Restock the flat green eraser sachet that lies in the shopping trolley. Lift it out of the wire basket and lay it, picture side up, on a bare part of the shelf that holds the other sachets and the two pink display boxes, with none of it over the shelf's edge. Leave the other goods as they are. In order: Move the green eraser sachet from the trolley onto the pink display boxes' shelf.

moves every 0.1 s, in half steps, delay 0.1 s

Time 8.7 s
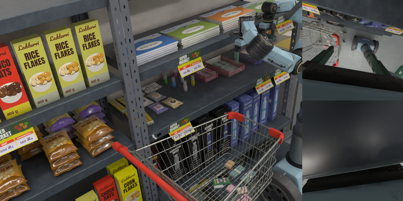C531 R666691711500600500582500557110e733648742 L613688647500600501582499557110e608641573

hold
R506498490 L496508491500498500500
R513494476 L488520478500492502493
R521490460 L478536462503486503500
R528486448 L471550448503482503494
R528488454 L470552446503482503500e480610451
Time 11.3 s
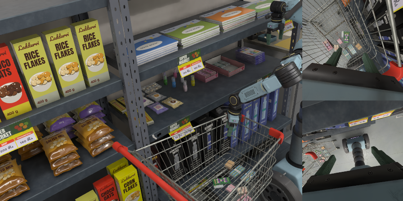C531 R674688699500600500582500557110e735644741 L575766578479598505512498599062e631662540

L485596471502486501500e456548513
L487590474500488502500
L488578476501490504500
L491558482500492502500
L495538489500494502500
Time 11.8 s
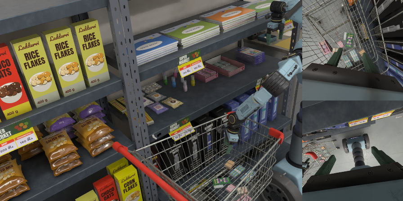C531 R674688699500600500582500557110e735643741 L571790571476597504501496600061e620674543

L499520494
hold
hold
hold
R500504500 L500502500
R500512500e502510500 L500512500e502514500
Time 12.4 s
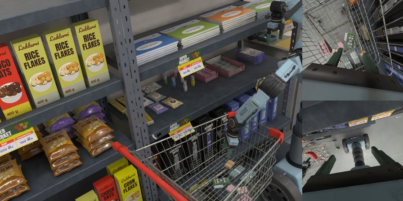C531 R674688699500600500582500557110e735643741 L570793570475597503499496600061e617677545

R500526500e504524499 L498526500e501528498
R500538500e502538500 L500538500e502538500
R500546500e500546502 L500546500e498544500
R500552500e499548502 L500552500e495548503
R500548500e500544502 L500548500e497546503
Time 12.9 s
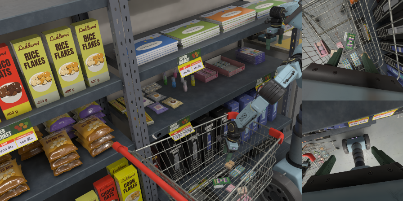C531 R674697699500600500582500557110e735651741 L570803570475597503499496600061e617685545

R500542500e500542500 L500542500e500542500
R500540500e500542500 L500540500e502542500
R500542500e500542500 L500542500e500542500
R498542500e500542500 L500542500e500542500
R500542500e500542500 L500542500e500542500
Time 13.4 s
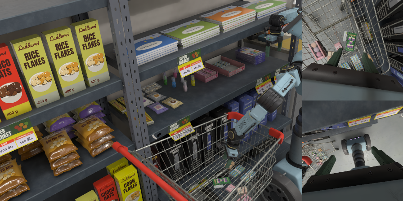C531 R674709699501600500582500557110e735663741 L570815570475597503499496600061e616697545

R500540500e502540500 L500540500e502542500
R500540500e502542500 L500542500e500542500
R500544500e500544500 L500544500e500544500
R500544500e500544502 L500544500e500544500
R500540500e500542500 L500540500e502540500
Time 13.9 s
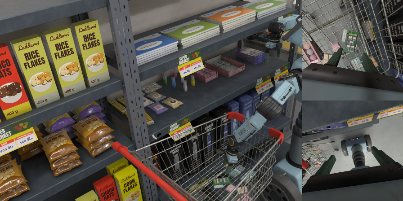C531 R674721699501600500582500557110e735674741 L570826570475597503499496600061e616708545

R500536500e501540498 L500534500e503538497
R500526500e501534498 L500526500e507532494
R500514498e501518498 L502514500e505518497
Le500506500
R500502500 L500502500
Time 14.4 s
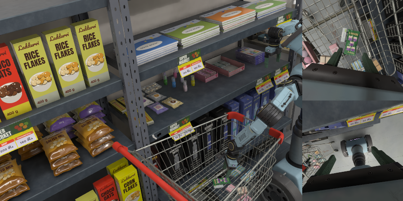C531 R674728699500600500582500557110e735683740 L570833570475597503499496600061e618717544

hold
hold
L500502500500500500472
L495516497500498500500
L493532496501496498500
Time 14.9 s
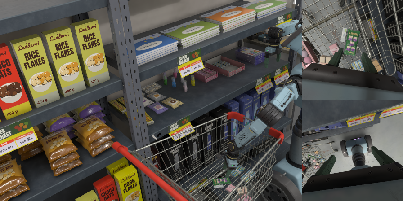C531 R674728699500600500582500557110e735683740 L570833570475597503499496600050e617717545

L491546496501496498500
L493552496500496500500
L496546499e468526529
L500536500e470518528
L502528500
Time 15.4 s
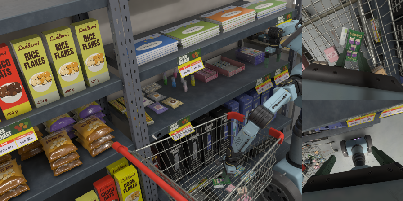C531 R674728699500600500582500557110e735683740 L568845570476597503496496600033e609723551

L501522498
L500512500
hold
L500504500500500498490
L500504500500500498490
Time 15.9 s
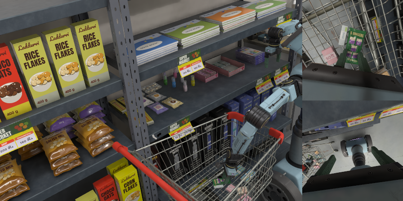C531 R674728699500600500582500557110e735683740 L568849570475597503496496600030e606726554

L500504500500500500490
L501504498500500500490
L501504496500500500496
hold
hold
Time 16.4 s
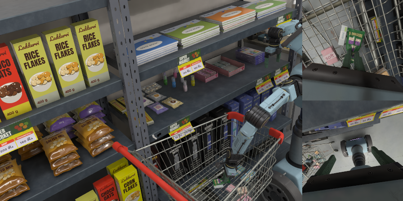C531 R674728699500600500582500557110e735683740 L568849570475597504496495600010e606726554

hold
L501504498498500499495
L501504498498500499495
hold
hold
hold
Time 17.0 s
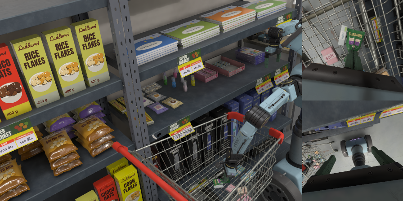C531 R674728699500600500582500557110e735683740 L568849570476597503496495600002e606726554

hold
hold
hold
hold
hold
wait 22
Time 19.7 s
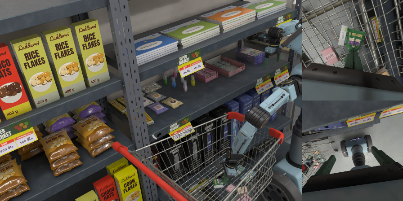C531 R674728699500600500582500557110e735683740 L568849570476597503496496600002e606726554

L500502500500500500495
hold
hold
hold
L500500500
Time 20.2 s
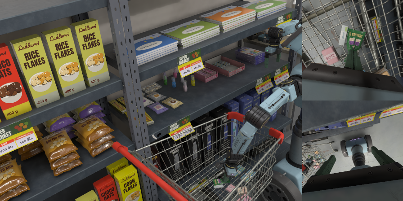C531 R674728699500600500582500557110e735683740 L568849570475597503496496600001e606726554

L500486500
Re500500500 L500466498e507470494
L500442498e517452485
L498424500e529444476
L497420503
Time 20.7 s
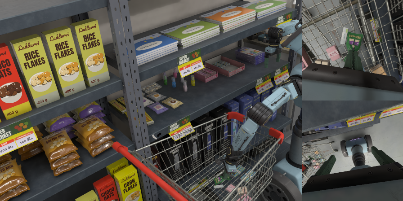C531 R674728699501600500582500557110e735683740 L568840569476597503496496600005e608720552

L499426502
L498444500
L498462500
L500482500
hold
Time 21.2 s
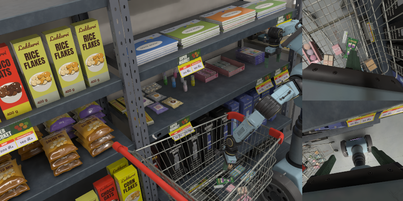C531 R674728699501600500582500557110e735683740 L568824569476597503496496600000e615708548

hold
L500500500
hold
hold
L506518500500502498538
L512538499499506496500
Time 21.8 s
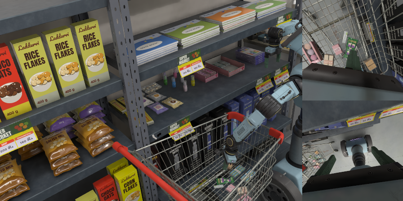C531 R674728699500600500582500557110e735683740 L568824569476597503496496600000e616707548

L516552498500506494500
L518558498500506494500
L512562499501506496500
L506562500
L502554501500500498500
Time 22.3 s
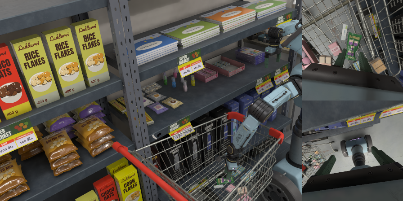C531 R674728699500600500582500557110e735683740 L572839569481598505501495600038e609715552

L502544500
L502534500
L502524500
L500512500
L500504500500500500497
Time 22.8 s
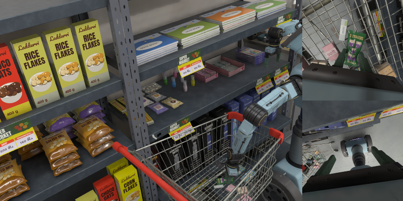C531 R674728699500600500582500557110e735683740 L572849569481598505501496600038e604724557

L500502500500500500490
L500502498500500500490
L499502496498500500490
L499502496498500500490
L498500500500500500491
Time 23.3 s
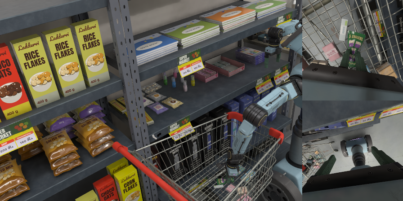C531 R674728699501600500582500557110e735683740 L572849569481598504501496600016e604724557

hold
hold
L499502504
L499502504500500500495
L499502504500500500495
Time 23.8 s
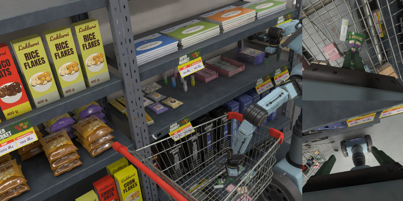C531 R674728699500600500582500557110e735683740 L572849569481598504501496600004e604724557

hold
hold
hold
hold
hold
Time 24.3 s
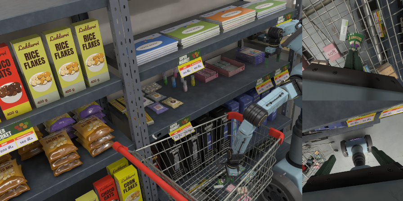C531 R674728699500600500582500557110e735683740 L572849569481598503501497600003e604724557

hold
hold
hold
hold
hold
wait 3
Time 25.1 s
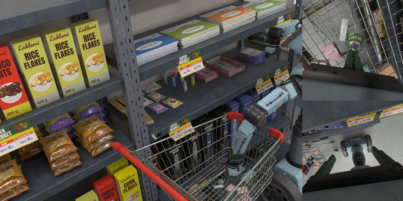C531 R674728699500600500582500557110e735683740 L572849569481598503501497600003e604724557

hold
hold
hold
hold
hold
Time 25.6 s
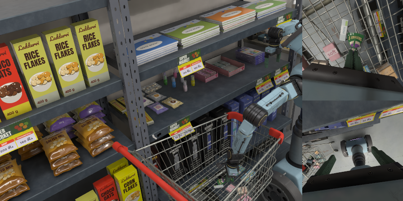C531 R674728699500600500582500557110e735683740 L572849569481598503501497600003e604724557

hold
hold
hold
hold
hold
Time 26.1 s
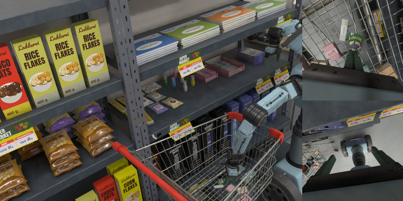C531 R674728699500600500582500557110e735683740 L572849569481598503501497600003e604724557

hold
hold
hold
hold
hold
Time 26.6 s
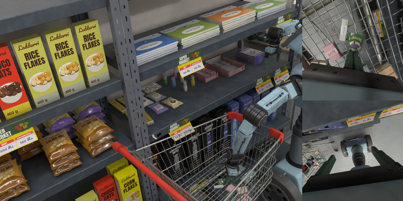C531 R674728699500600500582500557110e735683740 L572849569481598503501497600003e604724557

hold
hold
hold
hold
hold
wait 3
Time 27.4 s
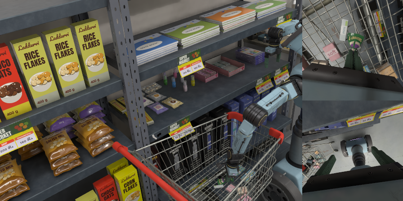C531 R674728699500600500582500557110e735683740 L572849569481598503501497600003e604724557

hold
hold
hold
hold
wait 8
L499498502
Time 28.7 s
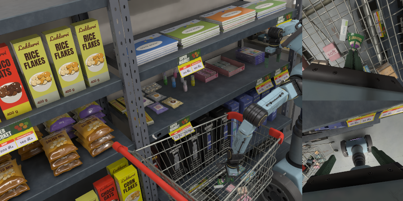C531 R674728699500600500582500557110e735683740 L572849569481598504501497600003e604724557

L499484502
L500464500
L500440500
L498426500e534446471
L498422500
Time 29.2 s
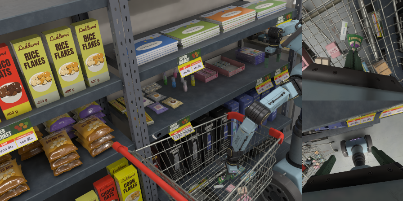C531 R674728699501600500582500557110e735683740 L572842569481598504501496600003e607718554

L499428502
L500444500
L500460500
L500480500
L500494500
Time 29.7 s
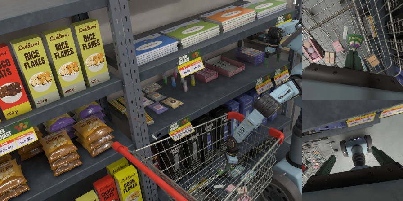C531 R674728699501600500582500557110e735683740 L572825569481598504501496600003e615706549

hold
hold
hold
hold
hold
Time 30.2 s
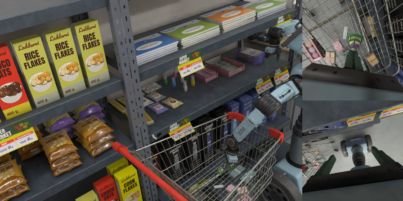C531 R674728699501600500582500557110e735683740 L572824569481598504501496600003e615705549

hold
hold
hold
hold
hold
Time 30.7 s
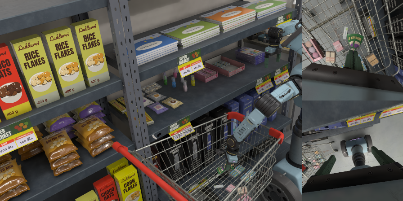C531 R674728699501600500582500557110e735683740 L572824569481598504501496600003e615705549

hold
hold
hold
hold
hold
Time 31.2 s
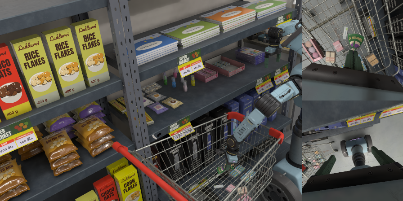C531 R674728699501600500582500557110e735683740 L572824569481598504501496600003e615705549

hold
hold
hold
hold
hold
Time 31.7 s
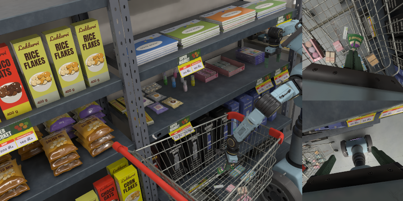C531 R674728699501600500582500557110e735683740 L572824569481598504501496600003e615705549

hold
hold
hold
hold
hold
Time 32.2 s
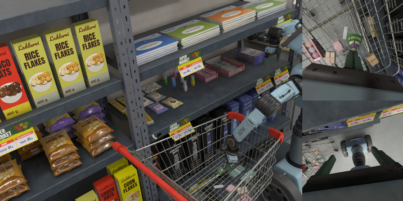C531 R674728699501600500582500557110e735683740 L572824569481598504501496600003e615705549

hold
hold
hold
hold
hold
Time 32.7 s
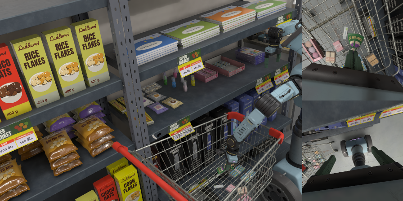C531 R674728699501600500582500557110e735683740 L572824569481598504501496600003e615705549

hold
hold
hold
hold
hold
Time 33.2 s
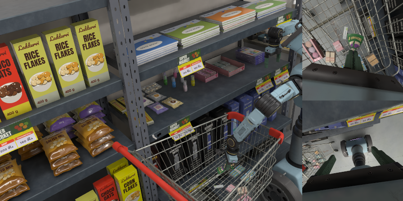C531 R674728699501600500582500557110e735683740 L572824569481598504501496600003e615705549

hold
hold
L499480502500502502500
L499456504500506502500
L500430506500508502500e541460484
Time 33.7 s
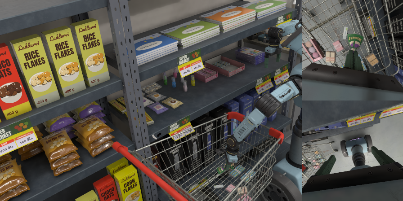C531 R674728699501600500582500557110e735683740 L572823570481598505501496600003e616704548

L500412508500510502500e551452483
L499400511500510502500e558450484
L499396511500512500500e560452485
L499394511500512502500e563458487
L499394511500512502500e561464489
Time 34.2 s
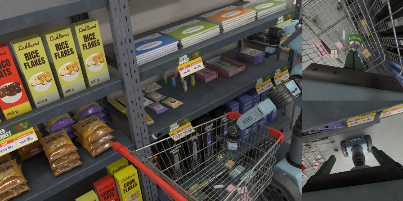C531 R674728699501600500582500557110e735683740 L572799572480598506511496599003e630692544

L499394511500512502500e558470492
L499394513500512502500e553480491
L499394513500510502500e553504481
L499394511500510500500e544530471
L499396511500512502500e531548468
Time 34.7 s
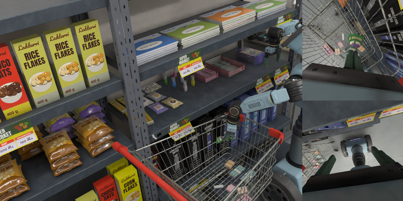C531 R674728699501600500582500557110e735683740 L572770575479597509522496598003e645686541

L498398515500512502500e514552472
L499402531500514502500e489554480
L503414553500516502500e464560486
L505440577500518502500e442554498
L508464597500518502500e434532510
